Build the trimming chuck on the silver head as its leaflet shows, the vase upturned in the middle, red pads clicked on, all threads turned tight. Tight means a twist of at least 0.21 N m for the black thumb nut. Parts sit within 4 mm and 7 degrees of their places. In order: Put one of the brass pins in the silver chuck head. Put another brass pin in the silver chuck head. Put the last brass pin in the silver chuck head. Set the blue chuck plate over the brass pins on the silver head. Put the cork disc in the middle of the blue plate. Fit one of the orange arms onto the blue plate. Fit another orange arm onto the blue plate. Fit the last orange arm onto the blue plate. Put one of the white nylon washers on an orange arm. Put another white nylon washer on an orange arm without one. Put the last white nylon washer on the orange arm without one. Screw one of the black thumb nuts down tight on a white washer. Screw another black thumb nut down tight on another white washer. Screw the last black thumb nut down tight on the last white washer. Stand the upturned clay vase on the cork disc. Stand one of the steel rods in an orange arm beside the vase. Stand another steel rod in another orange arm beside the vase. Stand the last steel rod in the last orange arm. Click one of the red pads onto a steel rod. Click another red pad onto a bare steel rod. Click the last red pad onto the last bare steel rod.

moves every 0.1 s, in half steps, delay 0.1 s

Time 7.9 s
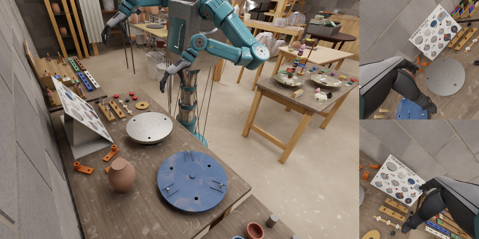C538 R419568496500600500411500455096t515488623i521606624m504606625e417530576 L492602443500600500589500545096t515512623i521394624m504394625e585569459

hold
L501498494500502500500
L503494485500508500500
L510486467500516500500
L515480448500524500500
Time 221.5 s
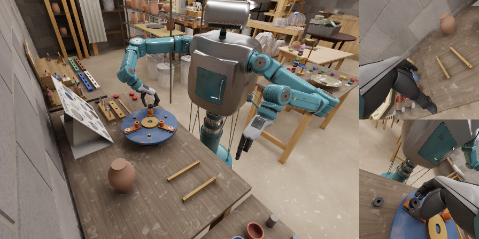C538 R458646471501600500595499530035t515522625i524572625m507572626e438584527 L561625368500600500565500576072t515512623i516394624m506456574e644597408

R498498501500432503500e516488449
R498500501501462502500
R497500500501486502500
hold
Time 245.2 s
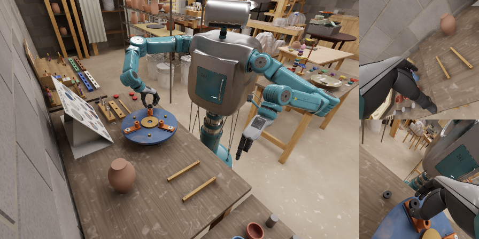C538 R458646472500600500578500563035t515522624i523572626m507572625e440579520 L561625368500600500565500576072t515512623i516394624m506456574e644596408

hold
hold
R500506500500502500500t500501500i500498500m500499500
R501512502500506500500t500505500i500494500m500495500
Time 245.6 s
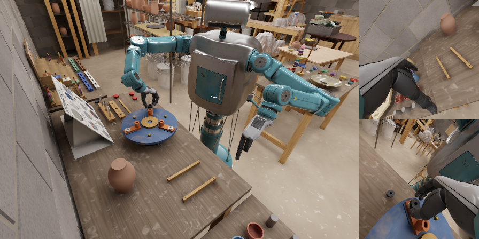C538 R458646473499600500575500566035t515522624i523571626m507572625e440579520 L561625368500600500565500576072t515512623i516394624m506456574e644596408

R501510502500516500500
R500504500500530500500t500501500i500494500m500495500
R500500500500554500500t500499500i500494500m500495500
R501500502498578501500i500494500m500495500e481498560
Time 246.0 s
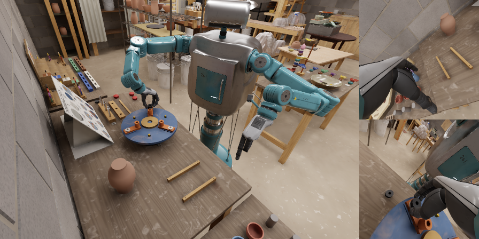C538 R458648473499600500585500552027t515524624i524565626m506566625e439581524 L562625368500600500565500576072t515512623i516394624m506456574e645596408

R498500501497594500500i500498500m500495500
R499500498497596500500t501505499i500498499m500499499e483494582
R499500498499576498500t501510498i499496498m500497498
R499498498499552498500t501514497i499494498m499495497
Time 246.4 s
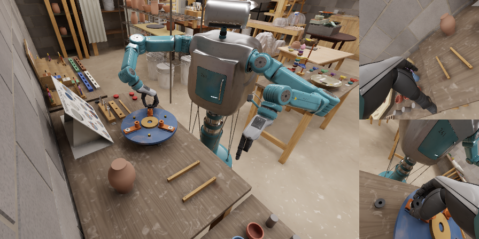C538 R458648473499600500600501490024t515524624i524562626m507565625e435580540 L562625368500600500565500576072t515512623i516394624m506456574e644597408

R499498498499538498500i499494498m499494497
R499498498499534498500t501507499i499496499m500495499
R499498498500534500500
R500498500498538501500e500488533
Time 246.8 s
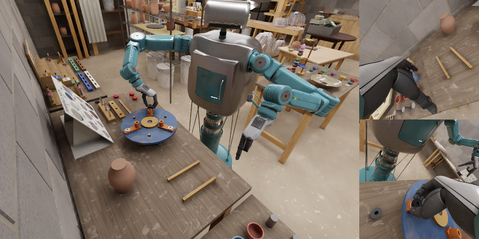C538 R458648473500600500593500462022t515526624i524561625m506565625e435580547 L562625368500600500565500576072t515512623i516394624m506456574e644597408

R500500500498562501500m499495498
R498500501500586500500
R498500501500586500500t501509498i499495498
R498500501500574500500t501510498i499494498m500493497e506472533
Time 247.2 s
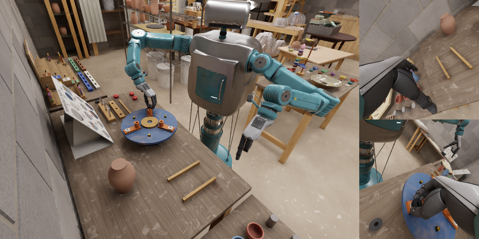C538 R458648473499600500564501423022t515526624i524562625m506565626e436576557 L562625368500600500565500576072t515512623i516394624m506456574e645596408

R500500503500568500500i499493498m500492497
R500500503500566500500e504504528
R500500503500564500500e502536529
R498502504500566500500m499493497
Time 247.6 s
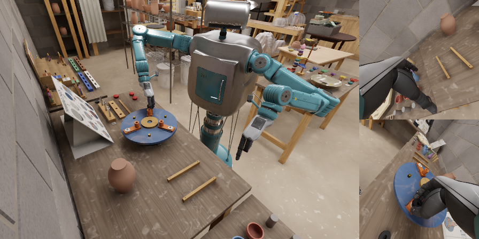C538 R459648472500600500521500402021t513527624i524561625m507566626e437577562 L562625368500600500565500576072t515512623i516394624m506456574e644596408

R495502504501574502500t503509498
R494502502501584502500t503508498
R494502502501594502500m500488495
R494502505500600500500e493518429
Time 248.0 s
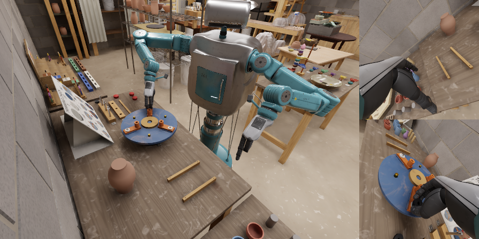C538 R459648472500600500467500406020t516529624i524561625m506567626e436582558 L562625368500600501565500576072t515512623i516394624m506456574e645596408

R497502505501604502500t499507498e494514405
R498502507501606502500m499489496
R498502507501608502500e509522389
R499502508504608502500e516510391
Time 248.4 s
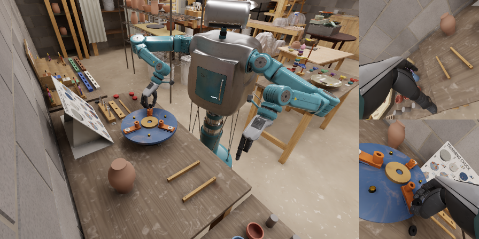C538 R458648471501600498411500454021t517529624i524562626m507567626e436585538 L561625368500600500565500576072t515512623i516394624m506456574e644596408

R500500510506600501500e522484399
R503500510504580502500e521472423
R503500510504556502500e518472445
R505500509504530502500
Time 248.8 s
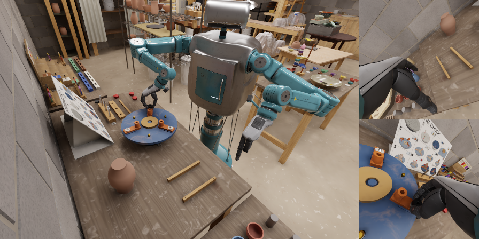C538 R458648471500600498401500516021t517528624i524562626m506566626e440581522 L561625368500600500565499576072t515512623i516394624m506456574e644596408

R505500509t496508498
hold
hold
R501500502500500500500
Rt495508498m500491497
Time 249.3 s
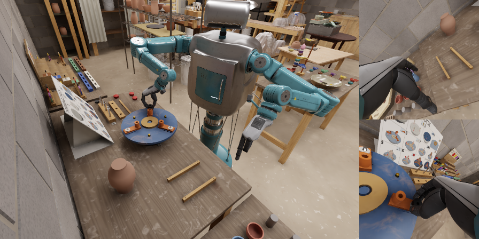C538 R458648471499600498403499525021t517528624i524561625m506566626e440581520 L561625368500600500565500576072t515512623i516394624m506456574e644596408

hold
hold
R500500500500500500500
hold
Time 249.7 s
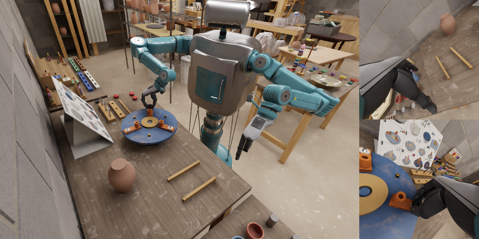C538 R457648471499600497403500525021t516527624i524560625m507566626e440581521 L561625368500600500565500576072t515512623i516394624m506456574e644596408

hold
hold
R500500500500500500500
hold
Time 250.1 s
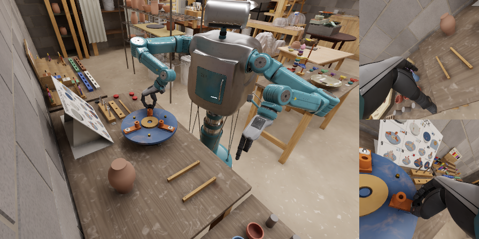C538 R457648471499600496403500526021t514527624i524560625m507565626e440581521 L561625368500600500565500576072t515512623i516394624m506456574e644596408

hold
Ri499497498
Ri500497499m499492497
R504500505503498500500t499504499i500499500m500496499
R506500511507494499500t500499500i500500501m501500500e502486496
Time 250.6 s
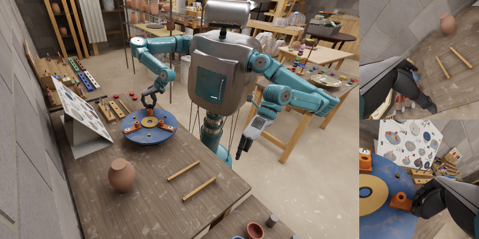C538 R457648471499600496403500526021t514527624i524560625m506565626e440581521 L561625368500600500565500576072t515512623i516394624m506456574e644596408

R507496512507482499500i500501500m500501500e500470503
R505490509504470499500t499498500m500501500e497468512
R502490506503450500500t499498500i499500499m500502499e491474530
R500494503500428500500t500496500i499500499m500504499e485480555
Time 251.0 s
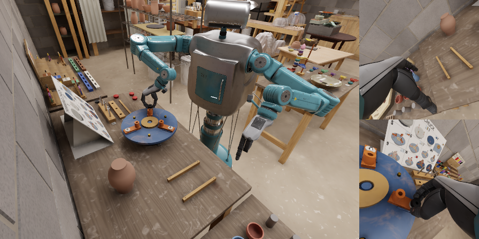C538 R458647472500600500400500510026t514525624i525565626m507567626e439575523 L561625368500600501565500576072t515512623i516394624m506456574e644597408

R501498502500410500500i499506499m500505499
R501500502500400500500t501498500i499508499m499503500
R501500502500396500500i499507499
R498500501500394500500i500503500
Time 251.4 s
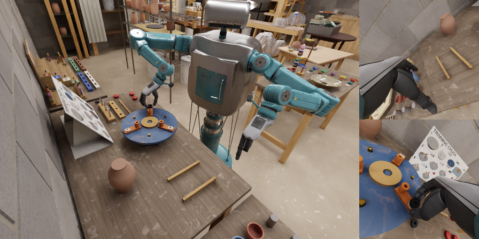C538 R458647473500600500415500447035t515522624i524572625m506572625e436573542 L562625368500600500566500576072t515512623i516394624m506456574e645596408

R498500501500396500500i500499500
R498498501500398500500e507486583
R500498500499408498500
R499498498499424498500i500499501
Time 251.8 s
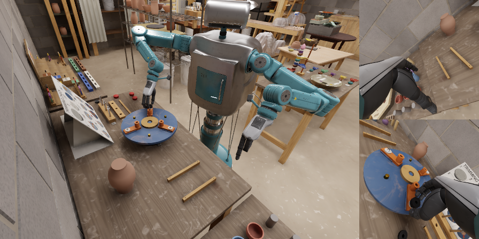C538 R458647473499600501474501403035t515522624i523572625m506572625e437571559 L561625368500600500565500576072t515512623i516394624m506456574e644597408

R500500500499436498500
R500500500500440500500
R496498498500444500500e502484486
R498498497500446500500e496518495 Le497502500
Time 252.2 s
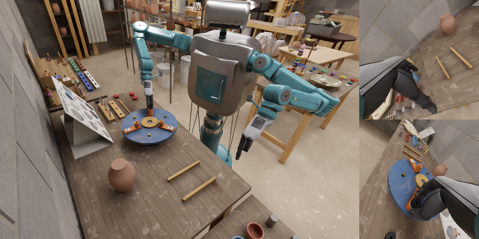C538 R458647473499600500521500402034t515522624i523571626m506571625e437566559 L562625368500600500565500576072t515512623i516394624m506456574e644597408

R502500499500446500500m501501500e493544498
R503502500500438500500e492552493
R501502502502422499500m501503500
R500500500502406499500m500501500
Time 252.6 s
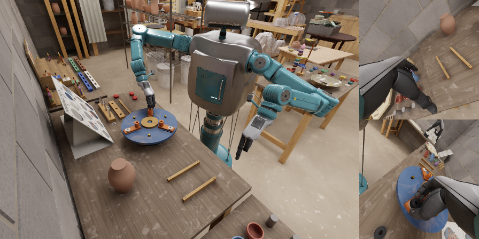C538 R458647473499600500559501419034t515522624i523571626m507571625e436576556 L562625368500600500565500576072t515512623i516394624m506456574e644597408

R502500499500398500500
R502500499500396500500e500514416
R500500500500396500500
R500500500501394502500e512504402
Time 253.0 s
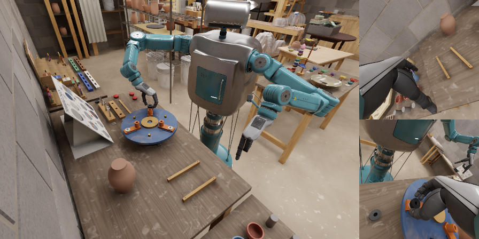C538 R458647473500600500598500480035t515522624i523571626m507572625e436580539 L561625368500600500565500576072t515512623i516394624m506456574e644597408

R500502500501394502500
R500500500501400502500e521496417
R500500500501418502500e521488436
R498500501501442504500
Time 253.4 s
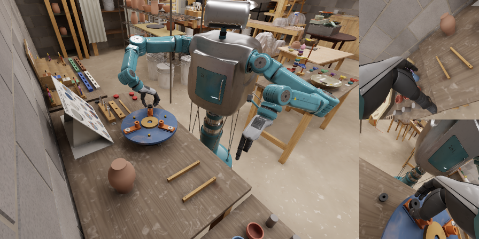C538 R458646472501600499586500550035t515522624i523571626m507572625e439579523 L561625368500600500565500576072t515512623i516394624m506456574e644597408

R498502501501470502500
hold
hold
hold
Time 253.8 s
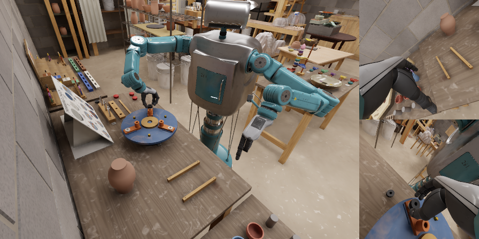C538 R458647473500600500575500566035t515522624i523571626m507572625e440579520 L561625368500600500565500576072t515512623i516394624m506456574e644597408

R502506499500502503500t500503500i500495499m500496500
R502510499500506503500t500505500i500493499m500495500
R502508499500516500500i500494500m500495500e498498507
R500502500500530500500t500499500i500496500m500495500
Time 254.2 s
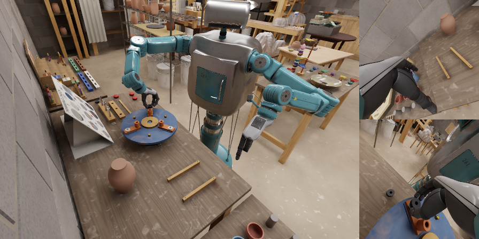C538 R458648472499600500578501562027t515524624i523565625m507567625e440579520 L561625368500600500565500576072t515512623i516394624m506456574e644597408

R500500500500556500500i500496500m500495500
R498500501500578500500i501500500m500495500e481500560
R498500501497592500500i500501500m500498500
R499500498497600500500t501506499i500498499m500498499e483494585
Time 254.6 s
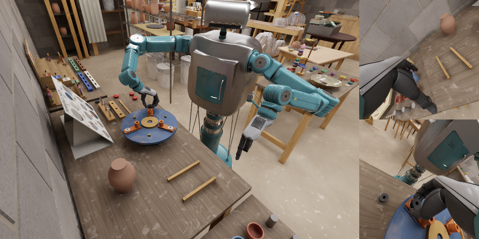C538 R458648473499600500599501516027t515523624i524564625m507564626e437579532 L561625368500600500565500576072t515512623i516394624m506456574e644597408

R499500498499604498500t501511499i499495499m499496498
R498500501499606498500t501514497i499493498m499494497
R498500501498606501500t501512497m499493497e499484590
R498500501498602501500t502512497i499492498m500492497
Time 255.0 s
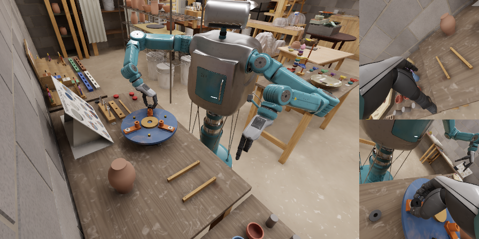C538 R458648472498600501582502443022t514527624i524563625m506565625e435577550 L562625368500600500565500576072t515512623i516394624m506456574e644597408

R498500501497588500500e507470551
R500500503497574500500
R500500503499566498500e507484528
R502500503500562500500e503510526
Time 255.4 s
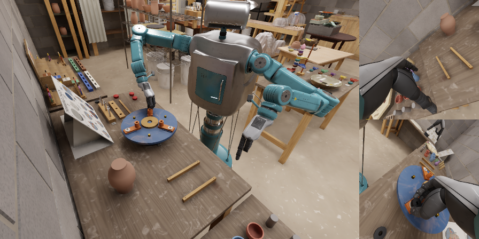C538 R458648472499600500538501407022t514526624i524563625m507565625e436572559 L561625368500600501565500576072t515512623i516394624m506456574e644597408

R502500503500562500500e501532524
R501502502500564500500e500544520
R497502502501570502500
R497502502501580502500t504511498m499489496
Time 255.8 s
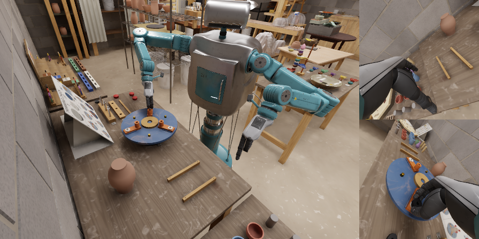C538 R459648472500600500492500400021t514528624i524562625m507566626e437578562 L562625368500600500565500576072t515512623i516394624m506456574e644597408

R497500502500590500500
R497500502498600501500
R500500503500604503500e493518407
R500500503501606502500t500510498
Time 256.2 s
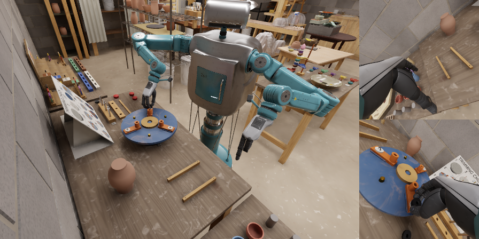C538 R458648472500600499430500429021t517528624i525563626m507566626e435583550 L561625368500600500565500576072t515512623i516394624m506456574e644597408

R500500503501606502500e508518387
R501502504501606502500e516514391
R504502505501600502500e521488397
R504500505503584500500e523464413
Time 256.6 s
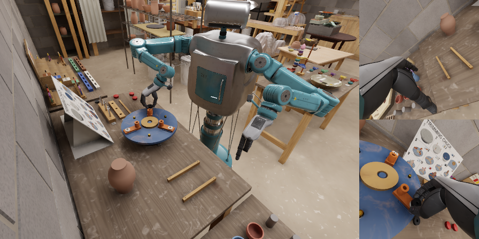C538 R458648472500600498400500496022t517527624i525563626m507565626e438584528 L561625368500600500565500576072t515512623i516394624m506456574e644597408

R504500505503562500500e520460438
R504500505503534500500
Rt499510497m499490496
hold
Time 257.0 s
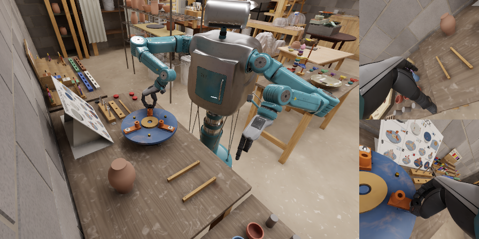C538 R458648472499600499403500525022t517527624i525563626m507565626e440580520 L561625368500600500565500576072t515512623i516394624m506456574e644597408

hold
R501500502500500500500
Rt498511497
hold
hold
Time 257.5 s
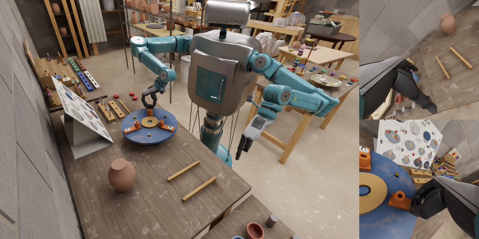C538 R457648472499600498403500526022t516526624i524562625m506564626e440580521 L561625368500600500565500576072t515512623i516394624m506456574e644597408

R500500500500500500500
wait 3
R505500503503496500500t498511497i499495498m500493497
R507498505506490501500t499505499i499498499m500497499e502484496
R504494505504480502500t500499500i500499500m499500500e500468503
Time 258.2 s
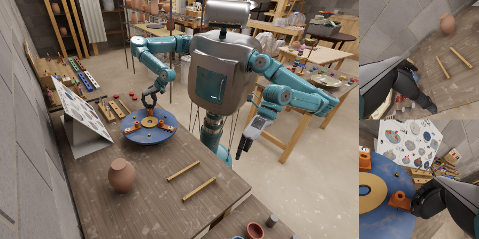C538 R458648472499600499403499523022t516527624i524563625m506565626e440579520 L561625368500600500565500576072t515512623i516394624m506456574e644597408

R504488505503464500500i499500500m500501500
R502490503502442499500t499498500i500500499
R501496502500422500500t499497500i500500499m500502499
R500498500500406500500t500495500i500501499m500504499
